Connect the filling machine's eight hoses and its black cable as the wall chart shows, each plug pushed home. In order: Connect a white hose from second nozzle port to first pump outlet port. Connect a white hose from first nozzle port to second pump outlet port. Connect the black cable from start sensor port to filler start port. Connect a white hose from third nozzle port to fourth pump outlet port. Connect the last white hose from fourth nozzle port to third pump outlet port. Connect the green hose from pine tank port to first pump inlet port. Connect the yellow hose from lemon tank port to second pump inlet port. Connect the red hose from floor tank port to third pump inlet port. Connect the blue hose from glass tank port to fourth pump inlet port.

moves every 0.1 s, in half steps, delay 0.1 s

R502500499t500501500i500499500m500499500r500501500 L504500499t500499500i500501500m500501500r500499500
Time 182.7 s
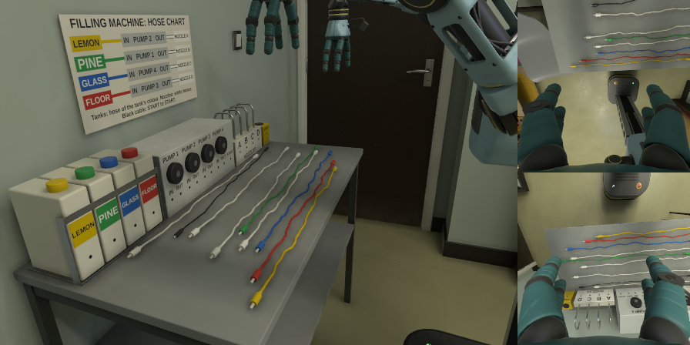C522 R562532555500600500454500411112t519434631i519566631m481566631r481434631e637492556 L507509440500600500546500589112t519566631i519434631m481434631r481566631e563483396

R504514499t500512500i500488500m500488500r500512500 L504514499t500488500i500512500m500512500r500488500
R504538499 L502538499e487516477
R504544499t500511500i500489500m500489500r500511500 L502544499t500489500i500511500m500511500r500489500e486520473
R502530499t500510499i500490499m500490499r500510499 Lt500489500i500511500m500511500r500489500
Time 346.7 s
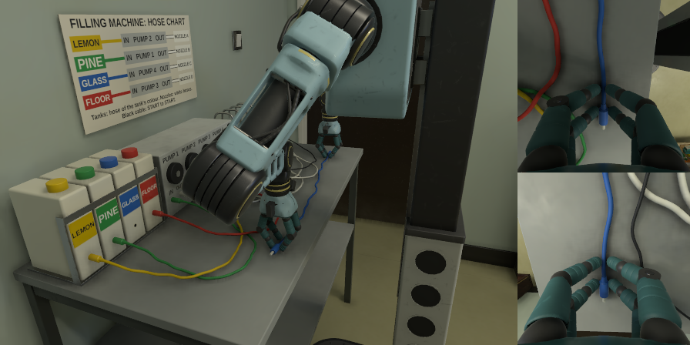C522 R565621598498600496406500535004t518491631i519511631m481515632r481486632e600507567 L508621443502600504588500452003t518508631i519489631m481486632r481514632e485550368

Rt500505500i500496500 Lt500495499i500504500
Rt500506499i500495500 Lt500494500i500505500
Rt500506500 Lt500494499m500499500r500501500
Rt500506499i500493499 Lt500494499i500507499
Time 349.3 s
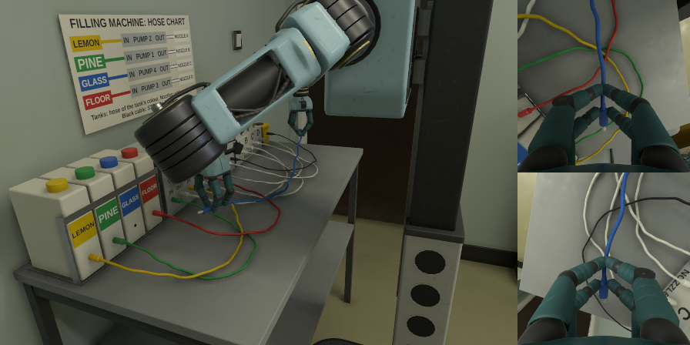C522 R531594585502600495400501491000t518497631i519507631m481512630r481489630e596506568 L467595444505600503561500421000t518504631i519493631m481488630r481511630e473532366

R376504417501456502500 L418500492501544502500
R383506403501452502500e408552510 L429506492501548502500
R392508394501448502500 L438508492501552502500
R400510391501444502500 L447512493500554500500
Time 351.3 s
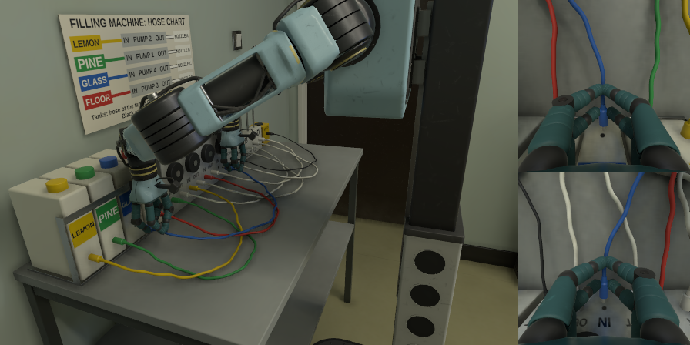C522 R476611544505600498460501409000t519498630i519507631m481512630r481489630e545532557 L433611446505600498460500409000t519503631i519493631m481488630r481511630e467533384

L501498502
R503500501
hold
hold
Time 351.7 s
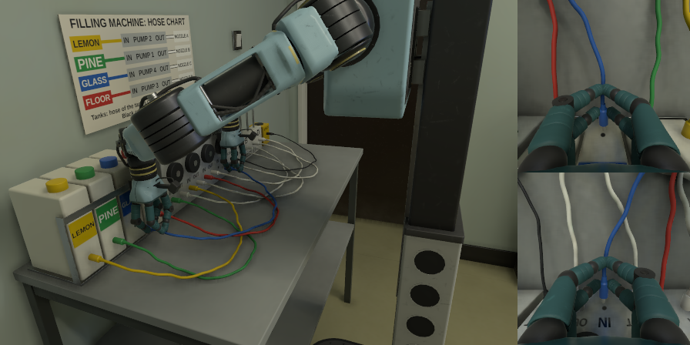C522 R476611544505600498459501409000t519498630i519507631m481512630r481489630e545532558 L433611447505600498460500409000t519503631i519493631m481488630r481511630e467533384

hold
R494498501500494500500 L496502502500504500500
R488498503500492500500 L490504502500506500500
R487498506500492500500 L486502504500506500500
R489498505 L488500503
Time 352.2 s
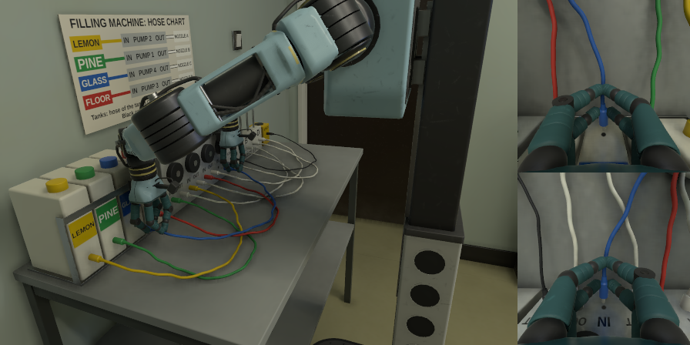C522 R475611545506600498462500407000t519498630i519507631m481512630r481489630e543532557 L431611447505600498458500409000t519503631i519493631m481488630r481511630e467533386

R491498504 L491498504
R493498503 L493498503
R491498504 L491498504
R491498504 L491498504
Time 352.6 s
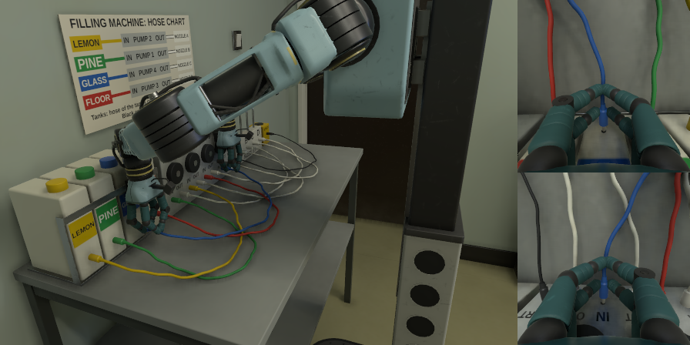C522 R473611546506600498463500407000t519498630i519507631m481512630r481489630e542532556 L429611448505600498457500410000t519503631i519493631m481488630r481511630e466533388

hold
hold
hold
R496498502503500507500 L495498502502500504500
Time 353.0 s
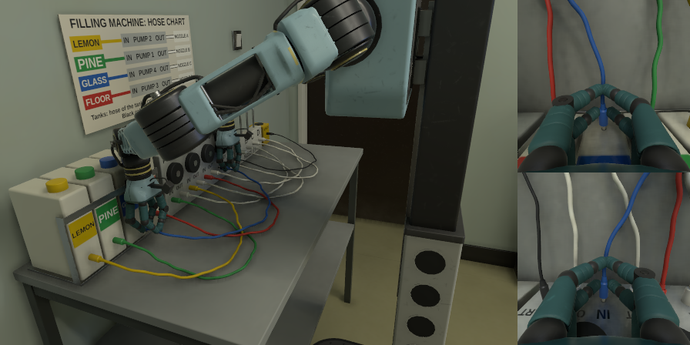C522 R472611546506600498463501407000t519498630i519507631m481512630r481489630e541532555 L429611448505600498457500410000t519503631i519493631m481488630r481511630e466533389

R495498502506500515500 L495498502502500505500
R493498503508500518500 L493496503503500507500
R491498504508500518500 L489496505
R487498506504500514500 L485496506
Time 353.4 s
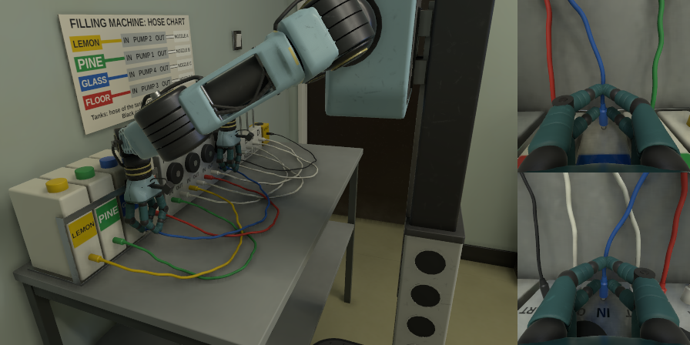C522 R472611546500600501463501407000t519498630i519507631m481512630r481489630e543532557 L428611448503600499457500410000t519503631i519493631m481488630r481511630e466533388

R484496507 L484496507
R480496509 L480498509
R477496508 L478498510
R478496510
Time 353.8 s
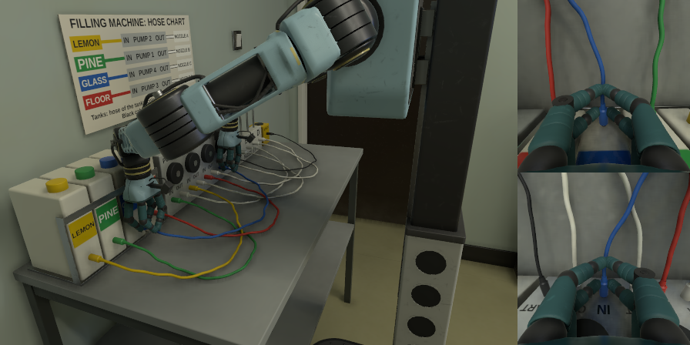C522 R471611547495600503463501407000t519498630i519507631m481512630r481489630e544532557 L427611449503600499457500410000t519503631i519493631m481488630r481511630e466533390

L484500507
L487498506502500504500
hold
hold
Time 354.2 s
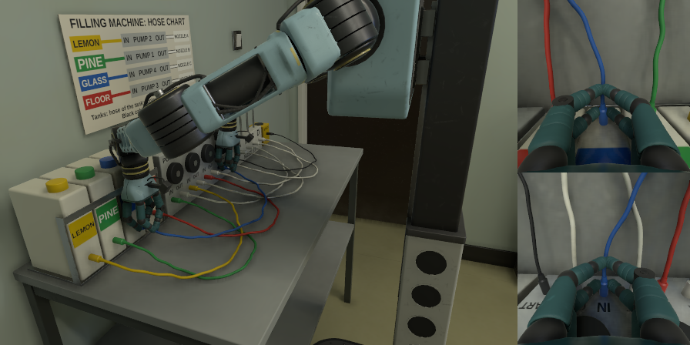C522 R470611547495600503463501407000t519498630i519507631m481512630r481489630e544532556 L426611449503600499457500410000t519503631i519493631m481488630r481511630e466533391

R494496501t500530477i500456460m500456464r500543465e501490506 L495500502r500459466
R501496497t500519486i500466474m500466477r500533478 L502500499t500479485i500533475m500533479r500468479
Rt500496497i500493493m500490494r500509494 L504500498t500502496i500506493m500509495r500492495
R502496499t500479501i500515499m500511500r500489500 Lt500520500i500484500m500489501r500512501
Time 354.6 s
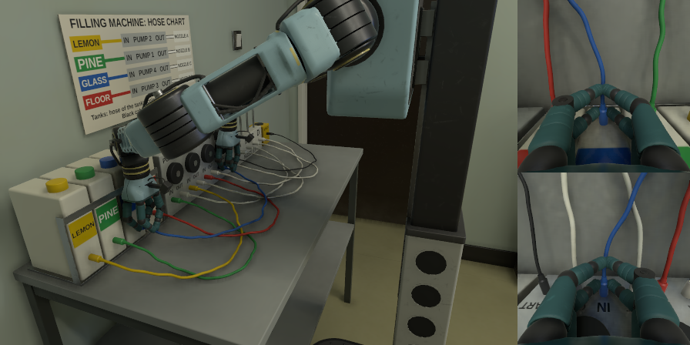C522 R470611547494600503463501407000t519498630i519508631m481512630r481488630e544531557 L427611449502600499457500410000t519503631i519493631m481488630r481511630e466533390

Rt500476501i500520500m500514500r500486500 Lt500522500i500480500m500486501r500515501
R502498499t500477502i500523502m500516501r500485501 Lt500521502i500477502m500485502r500516502
Rt500491501i500514501m500510501r500487501 Lt500509501i500487501m500491501r500509501
R505494498i500504501m500503501r500490501 L505494498t500501500i500496500m500497500r500503500
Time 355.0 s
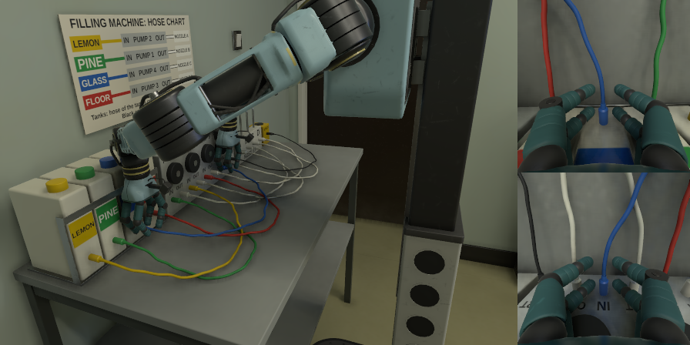C522 R470611547494600503463500407036t519473631i519525631m481525631r481476631e545531558 L426611449501600499457500410035t519526631i519475631m481475631r481525631e466533388

R515476494t500502500 L515474494i500501500r500499500
R528454490i500498500 L528450485m500501500
R555436487m500499500r500499500 L547432464
R578428490499500498500r500504500 L563426440
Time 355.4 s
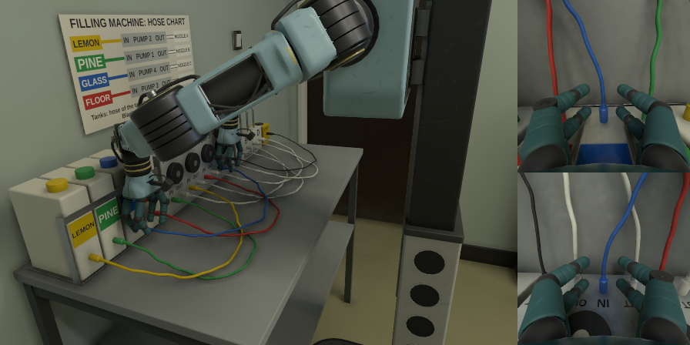C522 R472607546493600503463500407036t519474631i519526631m481526631r481469631e549528561 L429606448501600499457500410035t519526631i519474631m481474631r481526631e466531382

R600434504498500496500r500506500 L563436411500498500500
R610446522498502495500 L554450389
R616458536497504493500 L544462376
R616466545497504493500 L538468372499498498500
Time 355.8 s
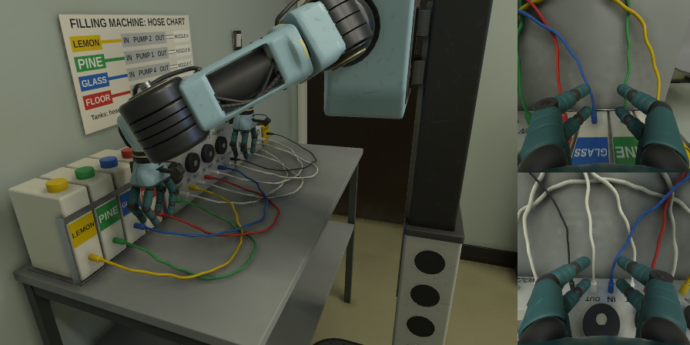C522 R489596547494600503462500407036t519474631i519526631m481526631r481473631e566522568 L439595433500600500457500410035t519525631i519474631m481474631r481525631e471525362

R615468548495504493500 L535470371499496498500
R610470548495502493500 L534472374
R596474539495502493500 L530476390499496498500
R576480530498502495500 L525480413
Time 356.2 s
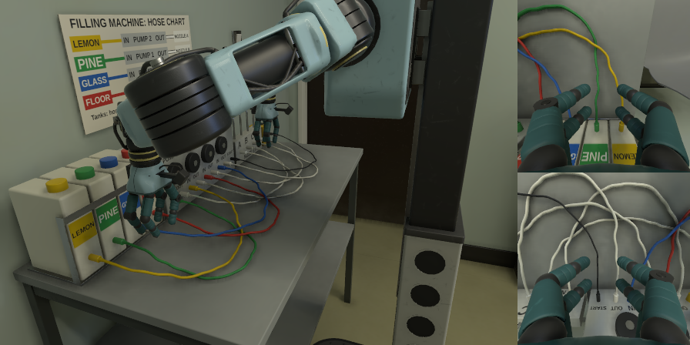C522 R508590555497600501461500408036t519474631i519526631m481526631r481474631e583513570 L445590412500600500459500409035t519525631i519474631m481474631r481525631e482516345

R545488517 L516488447
R521494508
hold
R503500501499500498500 L501500497500500500500
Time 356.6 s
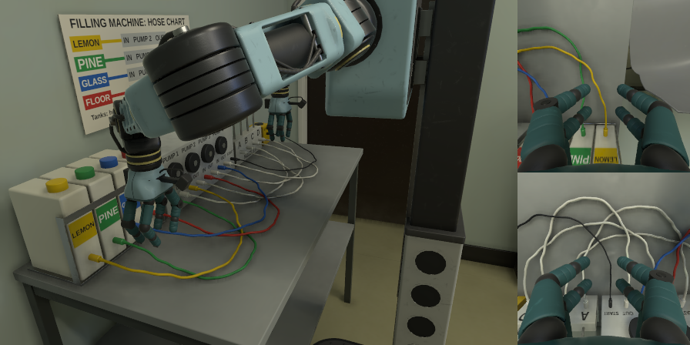C522 R516588558499600500460500408036t519474631i519526631m481526631r481474631e588511570 L447588403500600500460500408035t519525631i519474631m481474631r481525631e486512341

hold
hold
hold
hold
